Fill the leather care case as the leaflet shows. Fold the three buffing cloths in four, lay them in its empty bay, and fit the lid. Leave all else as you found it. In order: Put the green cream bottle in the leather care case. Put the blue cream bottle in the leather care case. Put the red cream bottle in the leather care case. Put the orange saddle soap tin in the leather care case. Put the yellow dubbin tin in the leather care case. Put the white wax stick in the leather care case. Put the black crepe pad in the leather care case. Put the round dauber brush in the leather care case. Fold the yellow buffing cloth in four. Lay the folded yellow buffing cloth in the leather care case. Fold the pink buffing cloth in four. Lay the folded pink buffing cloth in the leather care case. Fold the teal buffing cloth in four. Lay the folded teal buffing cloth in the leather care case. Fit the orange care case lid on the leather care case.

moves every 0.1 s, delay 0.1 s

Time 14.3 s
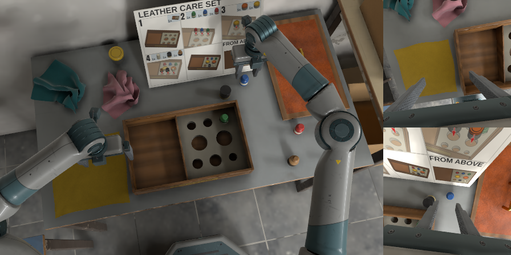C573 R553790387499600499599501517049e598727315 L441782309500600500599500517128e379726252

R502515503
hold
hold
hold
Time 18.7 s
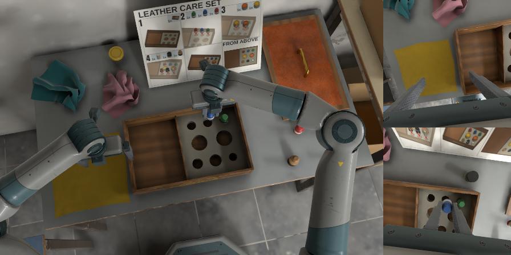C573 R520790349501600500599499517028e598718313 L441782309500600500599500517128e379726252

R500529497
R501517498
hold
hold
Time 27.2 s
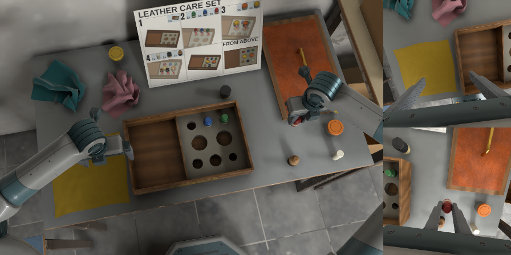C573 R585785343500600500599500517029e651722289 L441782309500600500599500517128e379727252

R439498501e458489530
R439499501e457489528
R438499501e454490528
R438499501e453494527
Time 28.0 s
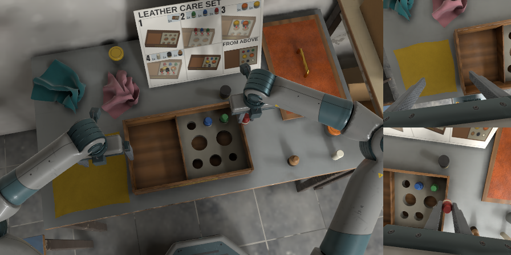C573 R544785344501600500599499517029e620715306 L441782309500600500599500517128e379726252

R439499501
R439499502
R439499502
R440501501
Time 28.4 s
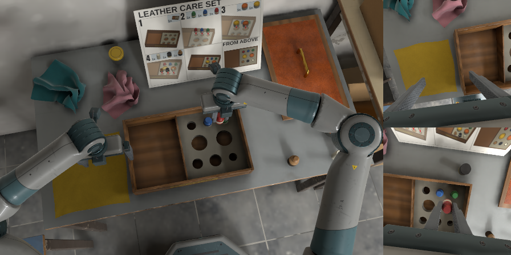C573 R526785345501600500599499517029e606714310 L441782309500600500599500517128e379726252

R446506501
R455514501
R471525500e471514507
R485533500e484517506
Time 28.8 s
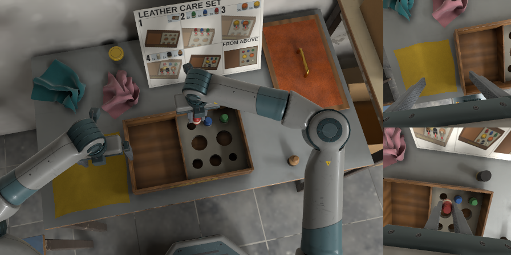C573 R507789345501600500599499517029e586717314 L441782309500600500599500517128e379726252

R495533500
R499528499
R500517499
hold
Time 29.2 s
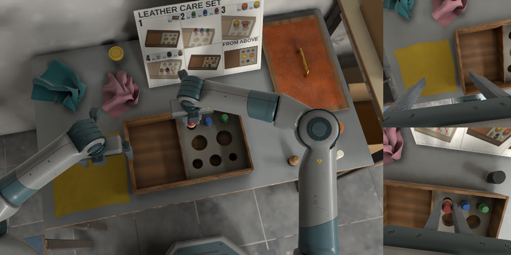C573 R505799345500600500599500517029e584722315 L441782309500600500599500517128e379726252

hold
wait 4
R502499499
R503499499
hold
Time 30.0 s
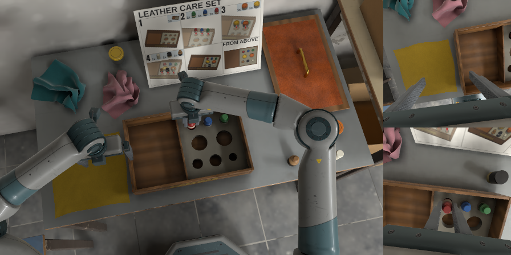C573 R505800345500600500599500517029e585722315 L441782309500600500599500517128e379726252

hold
hold
hold
R501502499
R501504499
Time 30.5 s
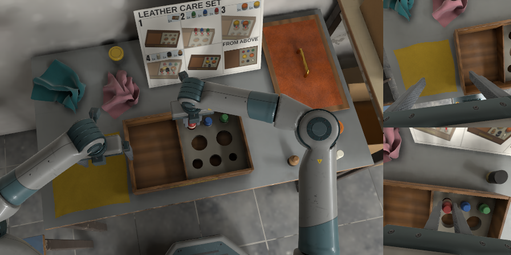C573 R505800345500600500599500517029e585722315 L441782309500600500599500517128e379726252

R501507499
R501507499
R501508499
R501508499
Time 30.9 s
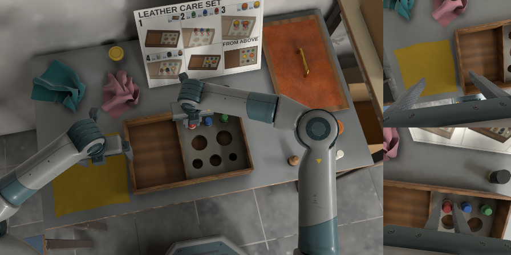C573 R505802345500600500599500517029e585724316 L441782309500600500599500517128e379726252

R501508500
R501508500
R501507499
R501505499
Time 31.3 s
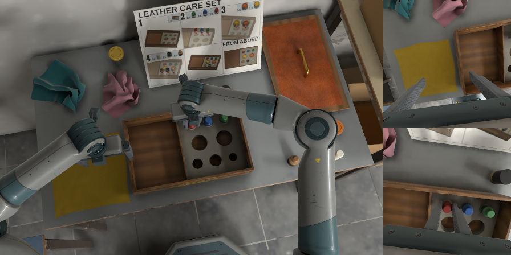C573 R505805345500600500599500517029e585726316 L441782309500600500599500517128e379726252

hold
R501501499
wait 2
R501501499500500500513
R501500499
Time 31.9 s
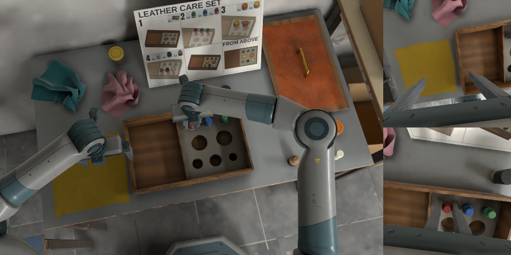C573 R505806345500600500599500517037e585726316 L441782309500600500599500517128e379727252

hold
hold
hold
hold
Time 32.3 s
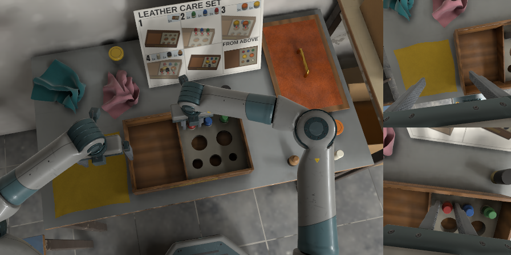C573 R505806345500600500599500517042e585726316 L441782309500600500599500517128e379726252

hold
R501488499
R501476499
R503460499
R507452499500500500503
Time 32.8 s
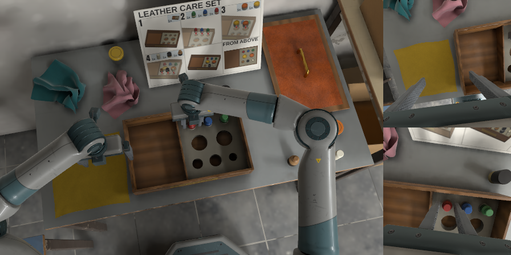C573 R506800345500600500599500517042e585723315 L441782309500600500599500517128e379726252

R519455499e515476492
R534467498500500500504
R550482497
R560492497500500500503
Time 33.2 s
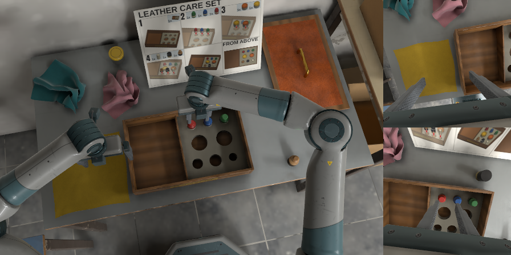C573 R512788345500600501599500517047e590716313 L441782309500600500599500517128e379726252

R565497497
R566499497499500500503e557503486
R566499497e555503484
R567499497499500500503e554503481
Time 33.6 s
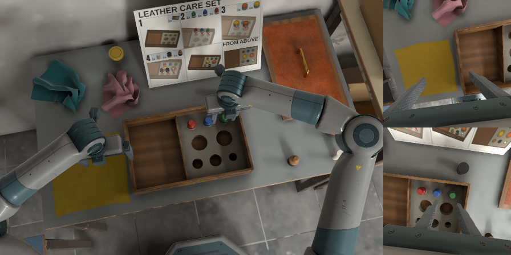C573 R534787345500600501599500517053e609716310 L441782309500600500599500517128e379726252

R567499497e553507480
R567500496500500499503e551509478
R567500497e549509476
R566500497500500499503e546509475
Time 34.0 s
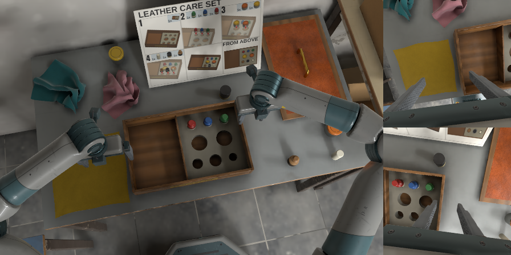C573 R559787345500600501599500517059e633718301 L441782309500600500599500517128e379727252

R566499497e545510473
R566499496500500500503e543511472
R566499496e541512471
R566499496500500500503e537511471
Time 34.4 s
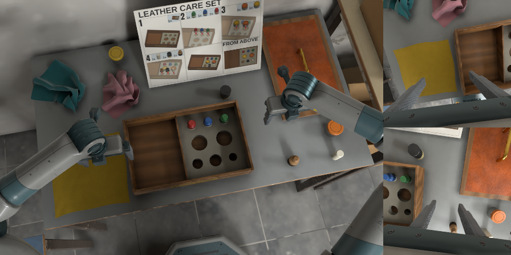C573 R578787344499600501599500517065e645721294 L441782309500600500599500517128e379726252

R566499497
R566499497500500499503
R566500497
R566500497500500499503
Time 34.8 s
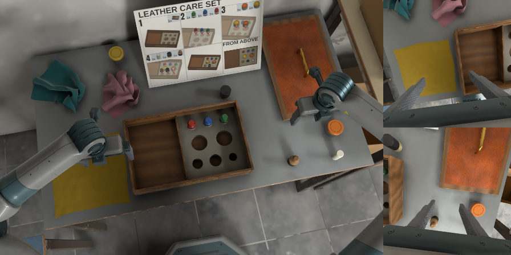C573 R604787344499600501598501517071e661726280 L441782309500600500599500517128e379727252

R566499497
R563500497e521509474
R552508497
R537516497
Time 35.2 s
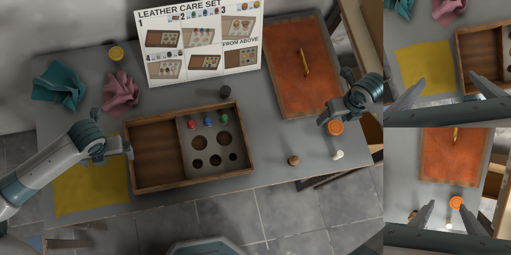C573 R625788344499600500598501517074e669730271 L441782309500600500599500517128e379727252

R521522498
R509522499
R503516499
hold
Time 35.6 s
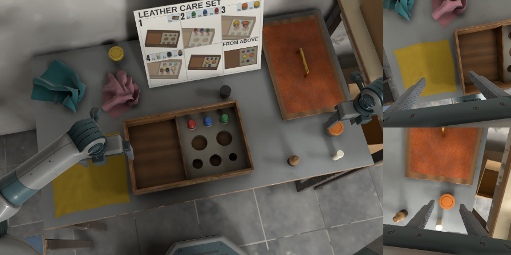C573 R630795344500600500598500517074e672734269 L441782309500600500599500517128e379727252

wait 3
R499499499
hold
R497499499
hold
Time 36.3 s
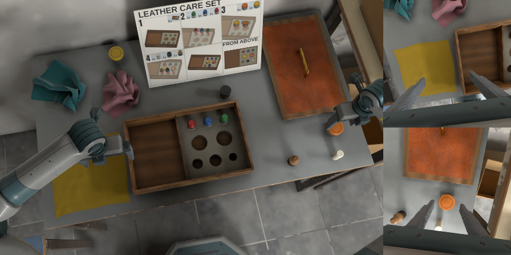C573 R630796343500600500599500517074e672734269 L441782309500600500599500517128e379727252

hold
hold
hold
R500511499500500500497
R500522499
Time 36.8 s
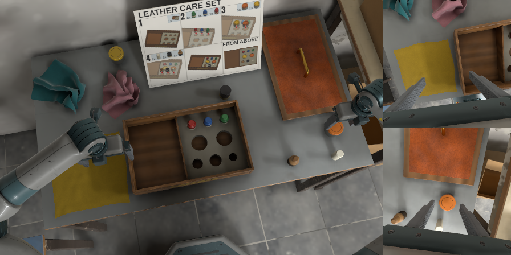C573 R630796344500600500599500517073e671734269 L441782309500600500599500517128e379726252

R500530499
R500528499
R500519499
hold
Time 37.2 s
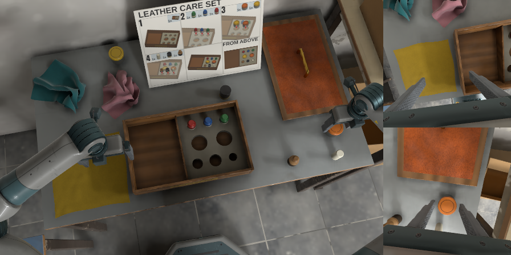C573 R630805344500600500599500517071e672737269 L441782309500600500599500517128e379727252

hold
hold
R499499499500500500493
hold
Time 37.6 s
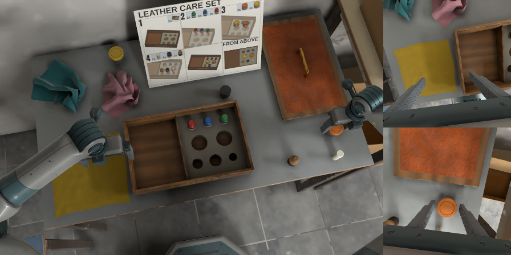C573 R630807344500600500599500517071e672738269 L441782309500600500599500517128e379727252

hold
R500498499500500500493
hold
R500498499500500500493
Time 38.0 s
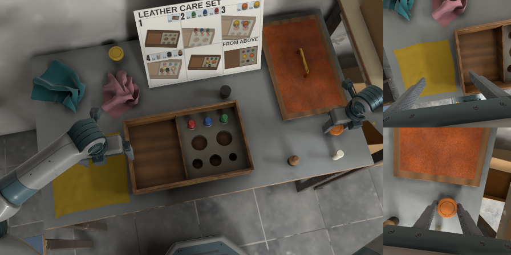C573 R630807343500600500599500517057e672738269 L441782309500600500599500517128e379727252

hold
R499499499500500500493
hold
hold
R499499499500500500504
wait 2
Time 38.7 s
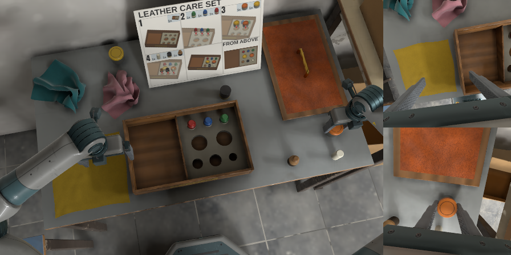C573 R630807343500600500599500517053e672738269 L441782309500600500599500517128e379727252

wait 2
R500488499
R500476499
R499459499e497485501
R498449498e495481503
R490447498e493479505
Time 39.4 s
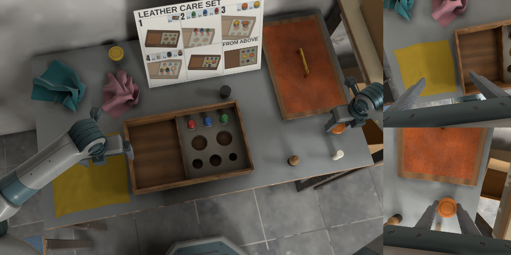C573 R630799344499600500599501517053e672734269 L441782309500600500599500517128e379727252

R481455497
R465470496
R452483495
R443493495
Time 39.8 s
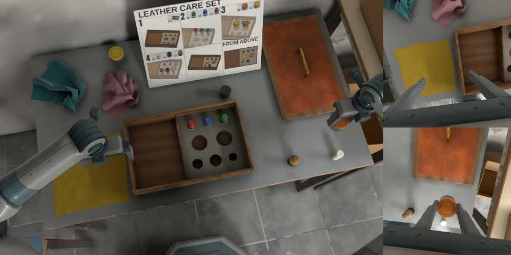C573 R622785343500600500599500517053e668729273 L441782309500600500599500517128e379726252

R439497494500500500500e477487526
R437498494e475487527
R436498494e472486528
R437499493e470487529
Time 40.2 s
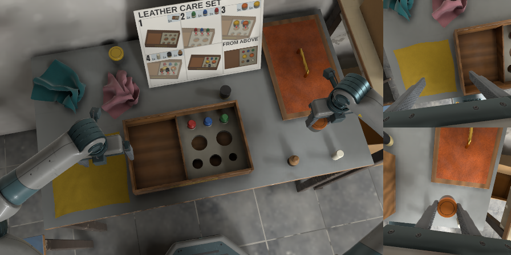C573 R605785341500600500599500517053e662725279 L441782309500600500599500517128e379726252

R437499494e468488529
R437499493e465489530
R437499494e462489530
R437498494e460489529
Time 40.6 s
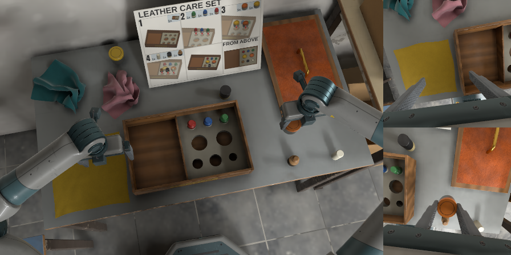C573 R581785339501600500599499517053e649720290 L441782309500600500599500517128e379726252

R437499494e458489528
R437499494e455490528
R437499494e453491527
R437499494e451492525
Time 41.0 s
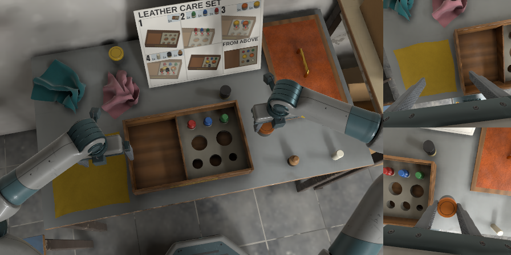C573 R560785337501600500599499517053e634716300 L441782309500600500599500517128e379726252

R438500493e450493523
R444505494
R453513495
R469525496
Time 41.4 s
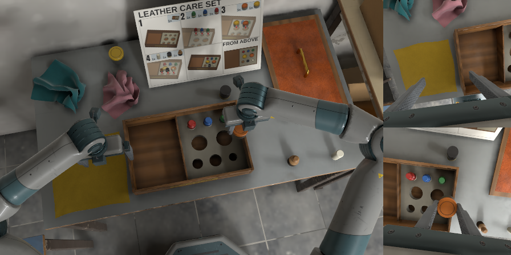C573 R540786335501600500599499517053e618714306 L441782309500600500599500517128e379726252

R483533498
R494533499
R499528499
R500517498
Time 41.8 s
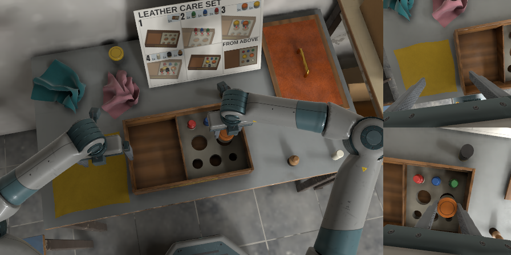C573 R533796334500600500599500517053e614720310 L441782309500600500599500517128e379726252

R500508499
R500502499
hold
hold
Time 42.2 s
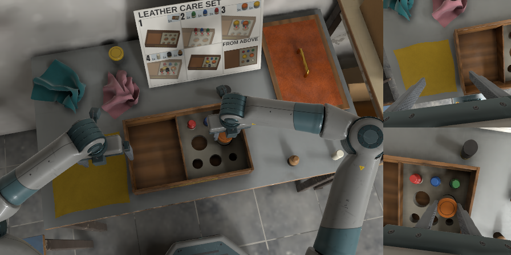C573 R533800334500600500599500517053e614721310 L441782309500600500599500517128e379726252

hold
hold
R501499499
R502499499
R503499499
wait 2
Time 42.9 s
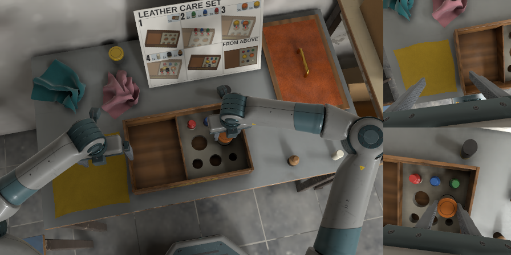C573 R534800334500600500599500517053e615721310 L441782309500600500599500517128e379726252

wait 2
R500501499e497500501
R500504499e497500501
R500506499
R501507499
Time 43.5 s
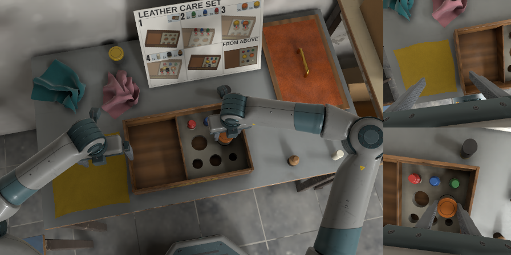C573 R534801334500600500599500517053e614721310 L441782309500600500599500517128e379726252

R501508499
R501508499
R500508499
R500507499
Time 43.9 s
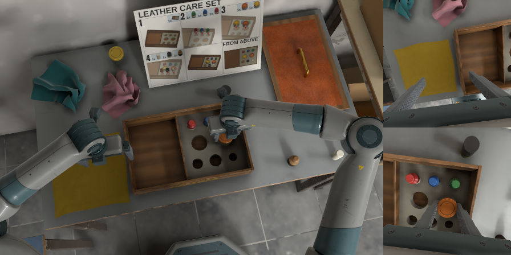C573 R534804334500600500599500517053e614723310 L441782309500600500599500517128e379726252

R500506499
R501504499
R501502499
hold
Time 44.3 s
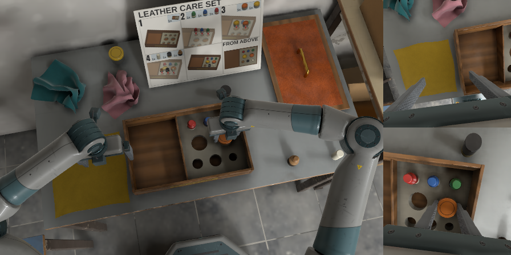C573 R534806334500600500599500517053e614724311 L441782309500600500599500517128e379726252

hold
R501500500500500500514
hold
hold
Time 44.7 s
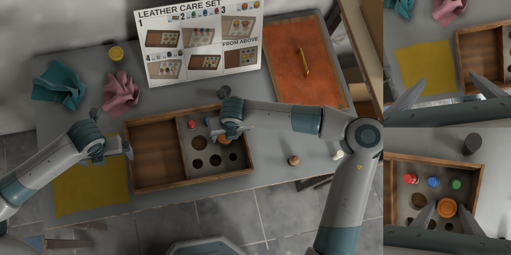C573 R534806334500600500599500517067e615724311 L441782309500600500599500517128e379726252

R500499499
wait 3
R501489499
R501477499
R502461499
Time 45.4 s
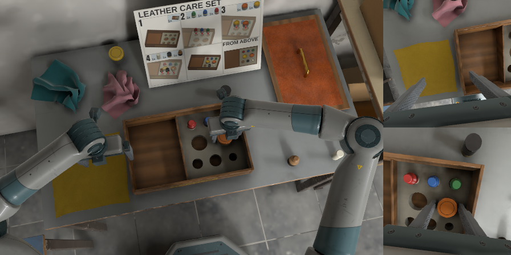C573 R534803334500600500599500517067e615723310 L441782309500600500599500517128e379726252

R505452498e503477492
R516456496e513478488
R529466494500500500497
R544480492
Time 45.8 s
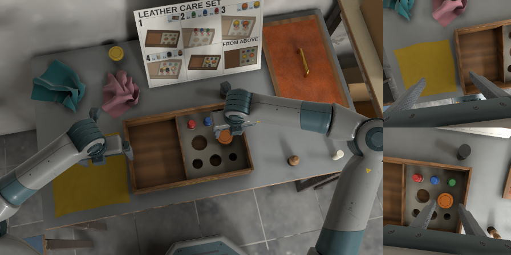C573 R537790334500600500599500517067e617717308 L441782309500600500599500517128e379726252

R555491490500500500497
R561497489
R562499488e551508472
R563499488e550508469
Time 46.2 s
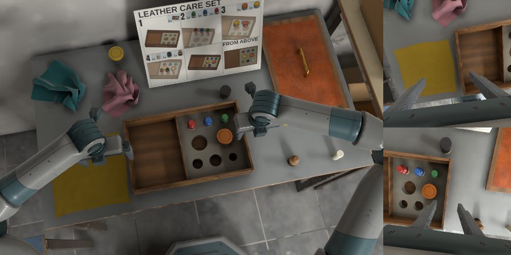C573 R557787331499600501599501517061e637717298 L441782309500600500599500517128e379727252

R562499488500500499495e548511468
R562500488e546512466
R562500488
R563500488
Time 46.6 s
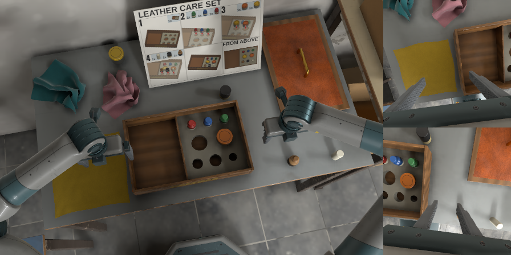C573 R578787327500600501599500517056e654721286 L441782309500600500599500517128e379727252

R562499488499500499496
R562499488
R562499488500500499497e534517460
R562500488e532518459
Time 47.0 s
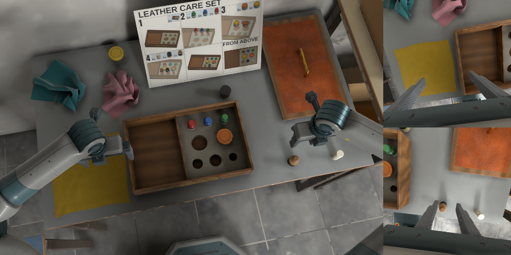C573 R599787324500600500598500517049e667727273 L441782309500600500599500517128e379727252

R562500488e529518459
R562500488
R560500489499501499497
R551506490
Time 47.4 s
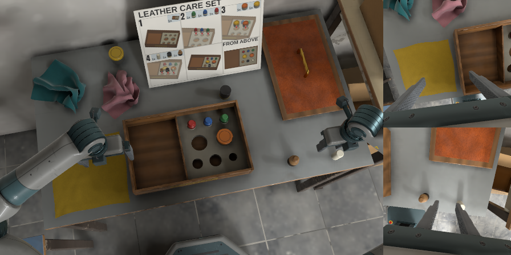C573 R620788321499600500599500517046e677734259 L441782309500600500599500517128e379727252

R539512493
R523518495500500499500
R510519497
R502514498
